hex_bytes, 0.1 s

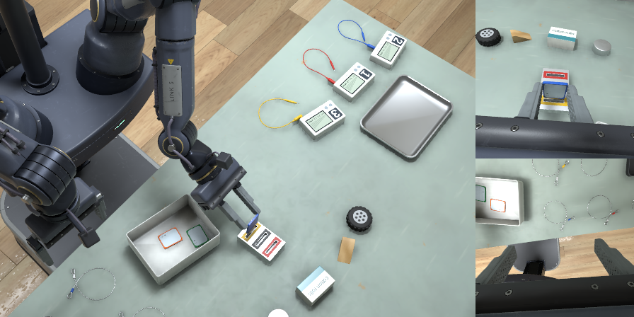R -254 1051 446, 0 100 0, -68 0 -73, 110. L 62 1218 564, 65 56 -51, -62 1 -78, 34. Camera 1292, 3 87 50, 100 -3 0

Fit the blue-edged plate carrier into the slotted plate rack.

8008008008008008000007F4802805800800800FFB
